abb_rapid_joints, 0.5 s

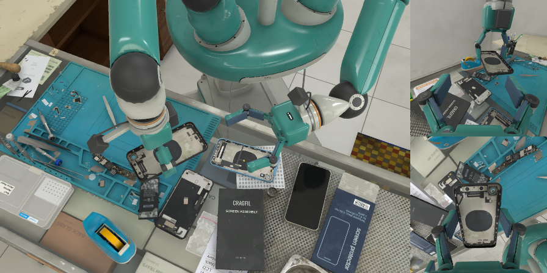R joints 18 21 77 -20 77 65, 477 -428 140, -1 0 -100, -98 -18 1, 75. L joints -29 59 80 93 52 -133, 518 -285 158, 1 -99 -10, -100 -1 1, 96. Torso joints 443. Camera 849 -438 802, -49 14 -86, 33 94 -4
T_ROB_R: MoveAbsJ [18.2,20.9,76.9,-19.6,76.9,64.9], vmax, fine, tool0;
T_ROB_R: g_MoveTo 74.7;
T_ROB_L: MoveAbsJ [-28.7,58.6,80.3,93.4,51.7,-133.0], vmax, fine, tool0;
T_ROB_L: g_MoveTo 96.0;
Set_torso [443.3];

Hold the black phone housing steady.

T_ROB_R: MoveAbsJ [11.8,26.3,67.4,-19.8,82.6,80.0], vmax, fine, tool0;
T_ROB_R: g_MoveTo 65.3;
T_ROB_L: MoveAbsJ [-28.4,62.7,78.2,99.2,56.6,-138.8], vmax, fine, tool0;
